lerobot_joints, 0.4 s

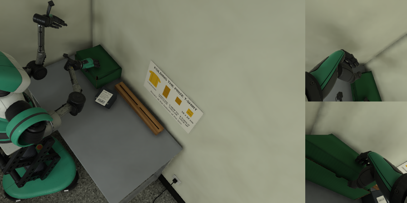R joints 72 -7 -90 59 10 -70 87, 617 131 133, 38 -4 -93, 92 -7 38, 72, tips 15 4 125, 21 91 125, 4 91 125, -13 90 121, -27 90 109. L joints 53 -2 6 115 -30 -115 80, 543 311 433, 75 -22 -63, -6 -96 27, 20, tips 15 -29 124, 21 -64 125, 4 -65 125, -12 -65 121, -28 -68 110. Torso joints 312. Base. Camera -82 -816 1534, 50 27 -82, 70 -69 19
{"right_j1.pos": 72.5, "right_j2.pos": -7.2, "right_j3.pos": -89.9, "right_j4.pos": 58.5, "right_j5.pos": 10.4, "right_j6.pos": -70.3, "right_j7.pos": 87.1, "right_grip.pos": 75, "right_thumb_x.pos": 15.3, "right_thumb_y.pos": 4.1, "right_thumb_z.pos": 124.6, "right_index_x.pos": 21.2, "right_index_y.pos": 91.0, "right_index_z.pos": 125.3, "right_middle_x.pos": 3.6, "right_middle_y.pos": 91.3, "right_middle_z.pos": 125.0, "right_ring_x.pos": -12.7, "right_ring_y.pos": 90.2, "right_ring_z.pos": 121.3, "right_little_x.pos": -27.1, "right_little_y.pos": 90.5, "right_little_z.pos": 108.7, "left_j1.pos": 53.0, "left_j2.pos": -2.3, "left_j3.pos": 6.3, "left_j4.pos": 115.4, "left_j5.pos": -29.6, "left_j6.pos": -115.2, "left_j7.pos": 80.2, "left_grip.pos": 21, "left_thumb_x.pos": 15.1, "left_thumb_y.pos": -29.2, "left_thumb_z.pos": 124.1, "left_index_x.pos": 20.8, "left_index_y.pos": -64.4, "left_index_z.pos": 124.8, "left_middle_x.pos": 4.3, "left_middle_y.pos": -64.7, "left_middle_z.pos": 125.0, "left_ring_x.pos": -12.5, "left_ring_y.pos": -65.4, "left_ring_z.pos": 121.3, "left_little_x.pos": -27.7, "left_little_y.pos": -67.6, "left_little_z.pos": 109.5, "t1.pos": 311.9, "forward.pos": 0.0, "left.pos": 0.0, "turn_left.pos": 0.0}

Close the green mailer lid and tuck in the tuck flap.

{"right_j1.pos": 71.4, "right_j2.pos": -7.1, "right_j3.pos": -90.2, "right_j4.pos": 58.5, "right_j5.pos": 9.9, "right_j6.pos": -70.2, "right_j7.pos": 87.6, "right_grip.pos": 78, "right_thumb_x.pos": 15.3, "right_thumb_y.pos": 2.7, "right_thumb_z.pos": 124.6, "right_index_x.pos": 20.2, "right_index_y.pos": 92.0, "right_index_z.pos": 125.3, "right_middle_x.pos": 4.6, "right_middle_y.pos": 92.3, "right_middle_z.pos": 126.0, "right_ring_x.pos": -12.7, "right_ring_y.pos": 91.3, "right_ring_z.pos": 121.3, "right_little_x.pos": -27.8, "right_little_y.pos": 92.9, "right_little_z.pos": 107.8, "left_j1.pos": 53.0, "left_j2.pos": -2.3, "left_j3.pos": 6.3, "left_j4.pos": 115.3, "left_j5.pos": -29.6, "left_j6.pos": -115.1, "left_j7.pos": 80.2, "left_grip.pos": 21, "left_thumb_x.pos": 15.3, "left_thumb_y.pos": -29.3, "left_thumb_z.pos": 124.9, "left_index_x.pos": 20.7, "left_index_y.pos": -64.3, "left_index_z.pos": 124.7, "left_middle_x.pos": 4.2, "left_middle_y.pos": -64.7, "left_middle_z.pos": 124.9, "left_ring_x.pos": -12.5, "left_ring_y.pos": -65.9, "left_ring_z.pos": 121.3, "left_little_x.pos": -27.6, "left_little_y.pos": -68.0, "left_little_z.pos": 109.5, "t1.pos": 311.8, "forward.pos": -0.2, "left.pos": 0.0, "turn_left.pos": 0.0}
